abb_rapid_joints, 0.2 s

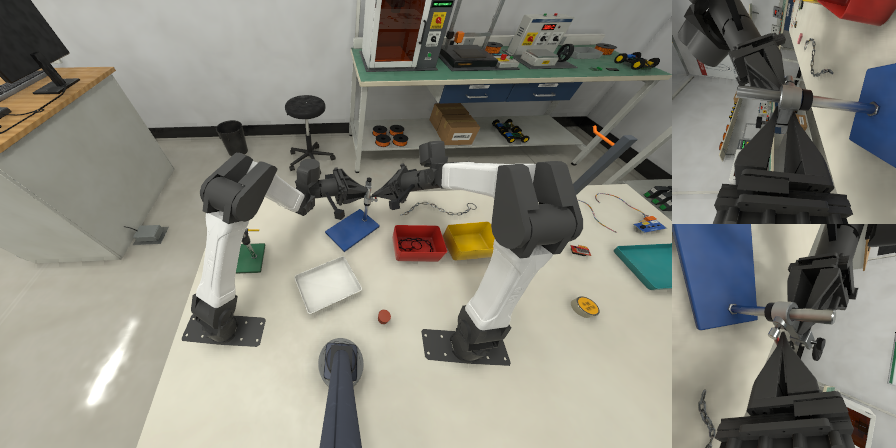R joints 11 17 108 13 49 54, 458 -81 112, 37 74 -57, 25 51 82, 0. L joints 25 36 113 -52 44 84, 463 -53 115, 33 -94 -9, -2 9 -100, 16. Camera -85 5 639, 62 4 -78, 7 -100 0
T_ROB_R: MoveAbsJ [11.1,17.4,108.0,13.0,49.2,53.8], vmax, fine, tool0;
T_ROB_R: g_MoveTo 0.0;
T_ROB_L: MoveAbsJ [24.7,36.3,112.5,-51.6,44.0,84.1], vmax, fine, tool0;
T_ROB_L: g_MoveTo 15.8;

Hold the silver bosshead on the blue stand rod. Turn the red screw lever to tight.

T_ROB_R: MoveAbsJ [11.1,17.5,110.8,9.3,49.2,54.0], vmax, fine, tool0;
T_ROB_L: g_MoveTo 5.8;
